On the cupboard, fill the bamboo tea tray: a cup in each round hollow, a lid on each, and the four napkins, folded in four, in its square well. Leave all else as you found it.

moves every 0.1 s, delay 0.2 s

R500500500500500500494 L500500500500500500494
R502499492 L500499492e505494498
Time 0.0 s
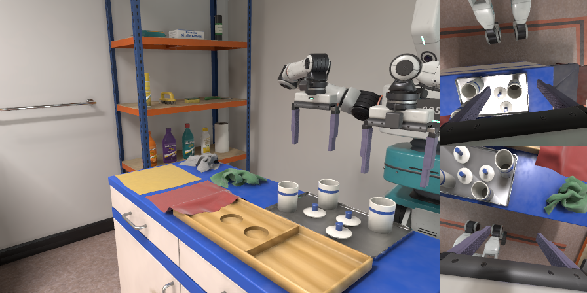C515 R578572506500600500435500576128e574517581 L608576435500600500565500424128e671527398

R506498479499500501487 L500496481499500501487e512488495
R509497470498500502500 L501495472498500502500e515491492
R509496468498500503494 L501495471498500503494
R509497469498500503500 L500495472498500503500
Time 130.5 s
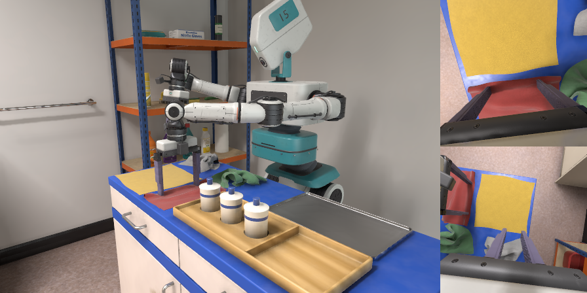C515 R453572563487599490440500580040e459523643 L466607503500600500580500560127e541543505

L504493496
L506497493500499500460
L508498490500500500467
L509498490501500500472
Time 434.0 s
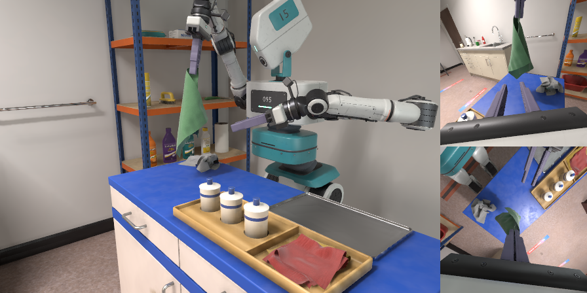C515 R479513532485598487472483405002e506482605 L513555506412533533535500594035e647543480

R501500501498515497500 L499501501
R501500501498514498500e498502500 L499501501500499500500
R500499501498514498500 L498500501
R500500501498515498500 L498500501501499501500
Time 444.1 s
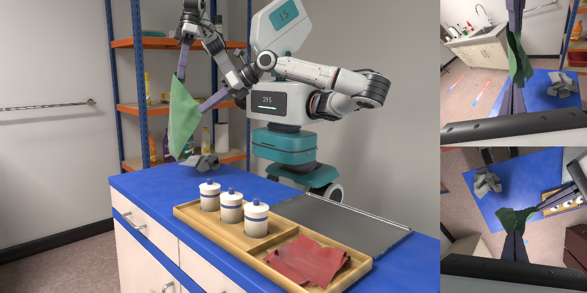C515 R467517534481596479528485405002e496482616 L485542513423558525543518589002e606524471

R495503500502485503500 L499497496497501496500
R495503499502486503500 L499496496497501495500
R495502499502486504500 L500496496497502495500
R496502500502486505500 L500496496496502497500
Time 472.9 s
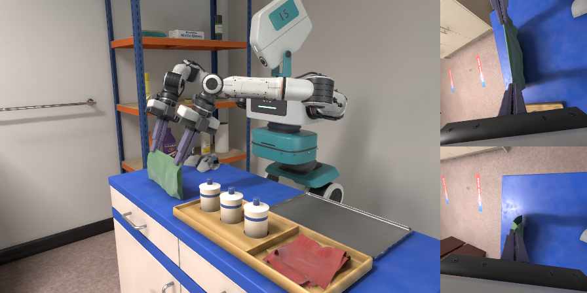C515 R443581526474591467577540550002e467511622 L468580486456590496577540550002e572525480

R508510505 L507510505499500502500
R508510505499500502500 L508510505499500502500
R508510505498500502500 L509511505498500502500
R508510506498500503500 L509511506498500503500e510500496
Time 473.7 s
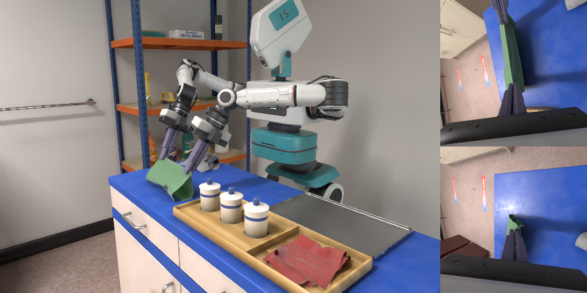C515 R449589530467587462574548547002e466510627 L475589491450586492574548548002e581527475

R509510506499500503500 L509510506499500502500
R508510505499500502500 L509510506499500502500
R508510506499500502500e501498500 L508510505498500502500
R508509506499500502500 L508509505498500502500
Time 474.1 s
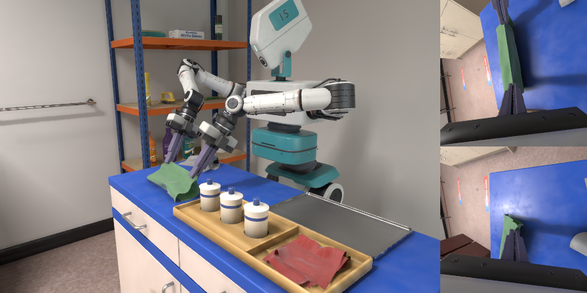C515 R453594532464584460572552546002e466509629 L479594493446584490572552546002e585529474

R508508505499500502500 L508509505499500502500
R508509506499500502500 L508509505499500502500
R509509506499500502500 L508508505499500502500
R508508505499500502500 L509508506499500502500
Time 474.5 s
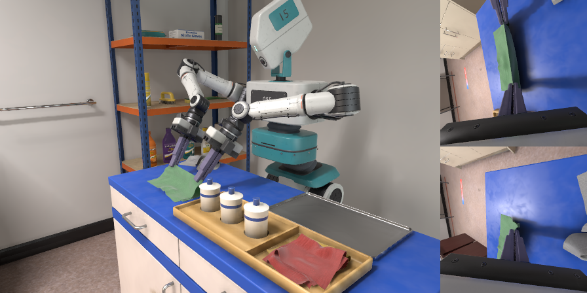C515 R457598535462582458570555545002e466509628 L482598495443582488570555545002e588531472

R508508505499500502500 L509508505499500502500
R508508505498500502500 L508508505498500502500
R508508506 L508508505
R508508506499500502500 L508508506499500501500e503502499
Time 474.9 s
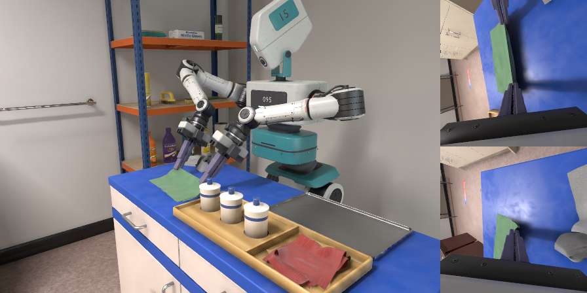C515 R461601537459580457568558544002e465511628 L486601498441579487568558544002e591533471

R508508505499500502500 L508507505499500502500e505501499
R508507505499500502500e501501496 L508506505499500502500
R505503503 L505504503499500501500
R502500501
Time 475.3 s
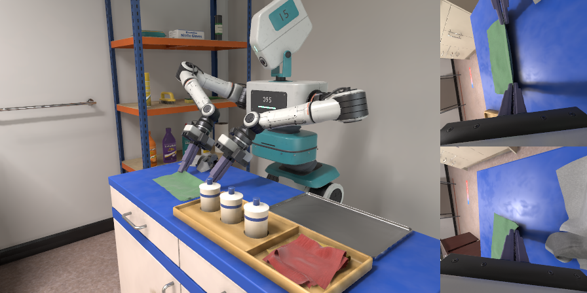C515 R464605540457578455567561543002e464513627 L490605500439578485567561543002e592534471

hold
hold
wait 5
R498500499500500500510 L498500499500500501510
R497499498500500500514 L497499498500500501514
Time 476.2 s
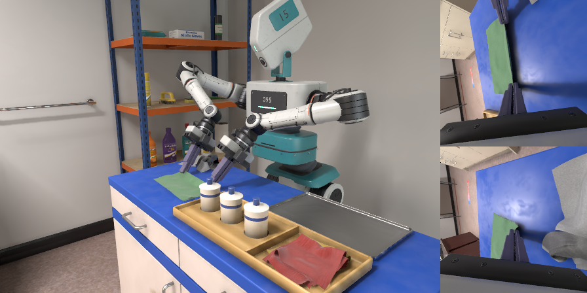C515 R465605540457578455566561543002e465512627 L491605500438577485566561543002e593535471

R497498498 L498498499
R499496499500500501516 L499496500500500500516
R501494502 L502494500
R504491504500500500500 L506492501
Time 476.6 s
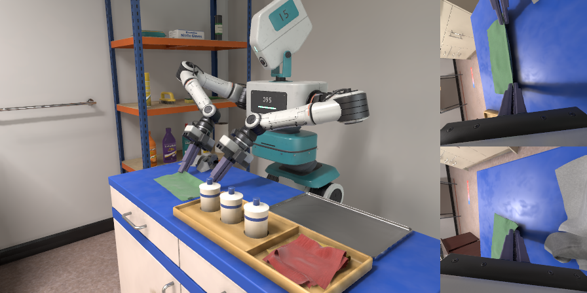C515 R464605539456578455566562543014e465512627 L490605500438577485566562543012e593535471

R506487507 L509487502
R508485508 L511485502
R506490506 L508490502
R502496502500500500503 L503497501500500500503
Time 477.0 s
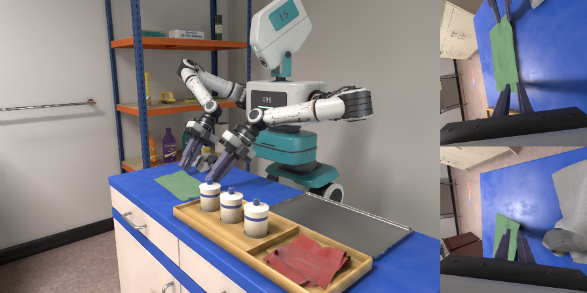C515 R466600542456578455566562543018e466510629 L493600500438577485566562543018e595534470

hold
hold
hold
hold
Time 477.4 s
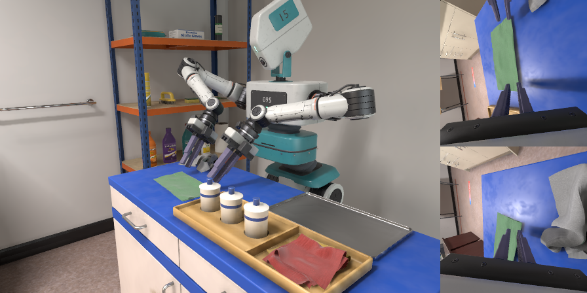C515 R467598543456578455566562543018e466508631 L494598501438577485566562543018e597533470

hold
hold
R498495505501500499500 L500496502504494498505
R496489510502501498500 L501491505507489497511
R495486512502501498503 L500489506508487497500
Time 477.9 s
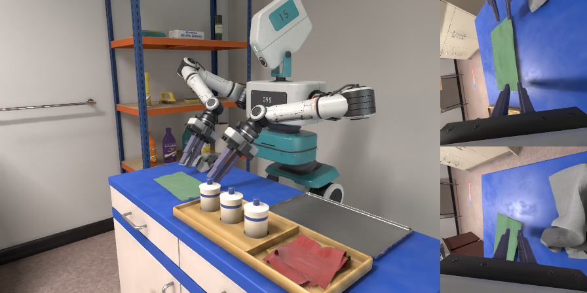C515 R467598543456578455566562543021e466508631 L494599501438577485566561544026e597533470

R496487512503501498500e504489515 L500490506508486497505
R496487511503501498500e505489514 L499491505508486496500
R495488511503501498504 L499491506508486496506
R495489511503501498500 L498492506508486497500
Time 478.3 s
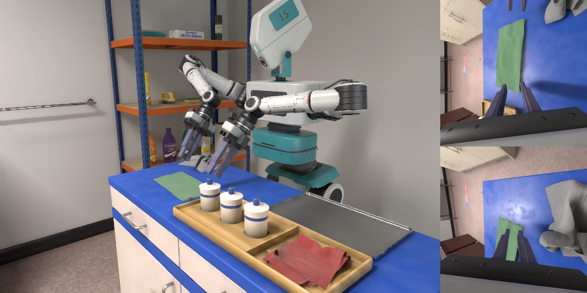C515 R465592548458581459569558544024e467505637 L494594503446582483557552563037e592529472

R495490510503500498500 L497493506508487497506
R494490510503501498500 L497494505508487497500
R494491510503501498500 L496494505508486497505e487492506
R494492509503501498500 L496495505508486497500
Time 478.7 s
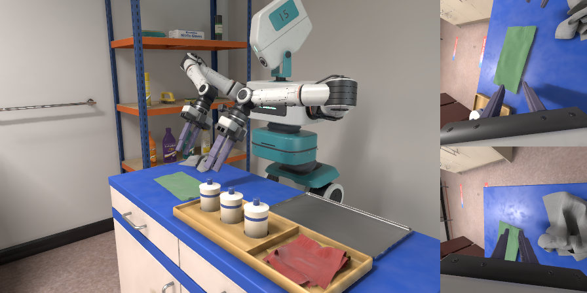C515 R463588552460584462571554546026e468502644 L493591506453586482547541578049e586527474

R494493509503501498504 L496496506508487497506
R493495509503501497500 L496497506508487497500
R493496508503501497505 L495498506508486497505
R494497508503500498500 L495499506507486497500
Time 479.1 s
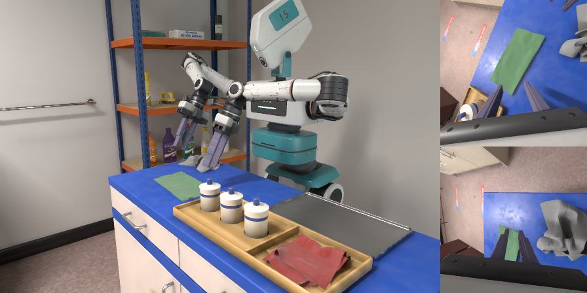C515 R460584557463587467573549547026e469502648 L492588508462591485528527592060e580524476

R494497508502500499500 L495500505505486498505
R493498508502501499500e502498505 L494500505504486499500
R493498507503501499503 L492500506504486499505
R493498507503500498500 L491500506505485498500
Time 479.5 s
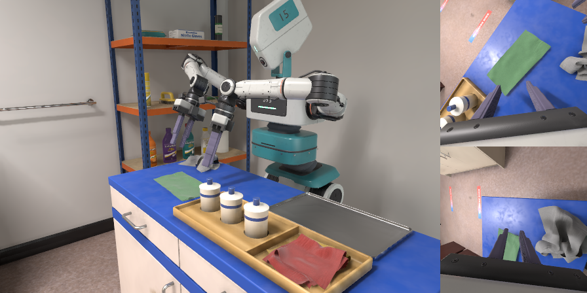C515 R458583560466589470575545548031e469503652 L489588511468594486508518598070e574524479

R493498507502501498500 L491500505505485498505
R493498507502501499500 L491500505504486499500
R493498506503500499503 L491500505504486499505
R493498507503500498500 L490500506505485498500
